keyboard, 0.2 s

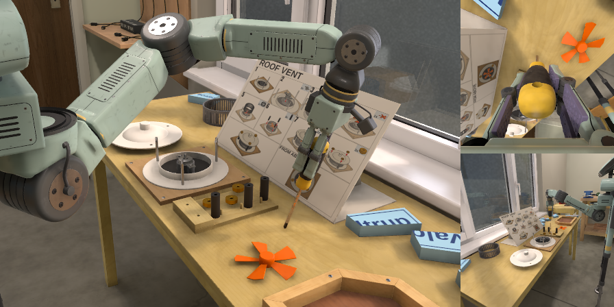R 166 392 855, -23 96 16, -58 0 -81, 35. Base. Camera 568, 0 40 92, 100 -1 0

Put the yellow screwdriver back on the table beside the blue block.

> d4 f2 s3 x9
